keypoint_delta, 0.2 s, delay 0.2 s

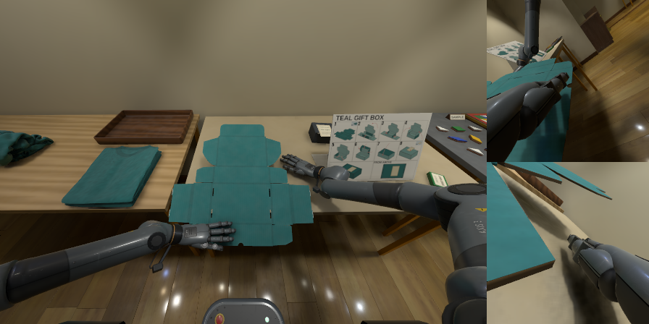R 256 636 541, -23 92 31, -56 -38 74, 28, tips 58 103 74, 33 142 97, 6 152 102, -22 144 97. L -127 660 216, 28 96 8, -93 29 -21, 26, tips 58 -103 74, 33 -140 100, 6 -153 102, -22 -146 95. Base. Head 0 45. Camera 1380, 0 71 71, 100 0 0

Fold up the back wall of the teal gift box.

R456505517497501493484498492t500500500i500501500m500501500r500499501 L500501501494501499503499501t499499500i500497496m500497496r500502502 B500500500
